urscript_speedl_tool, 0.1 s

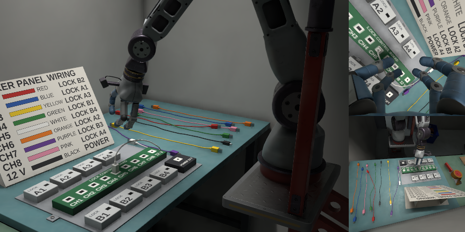R -160 386 1121, -30 93 18, -35 -29 89, 47, tips 18 -31 131, 18 32 130, -18 19 147, -18 -20 147. Base. Camera 533, 0 31 95, 100 -1 0

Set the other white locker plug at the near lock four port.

speedl(in_tool([-0.103, 0.151, 0.045, -0.40, 0.74, 0.96]), a=5)
rq_move(160)
set_thumb([0.000, 0.000, 0.000])
set_index([0.000, 0.000, 0.000])
set_middle([0.000, 0.000, 0.000])
set_ring([0.000, 0.000, 0.000])
set_base([0.000, 0.000, 0.00])
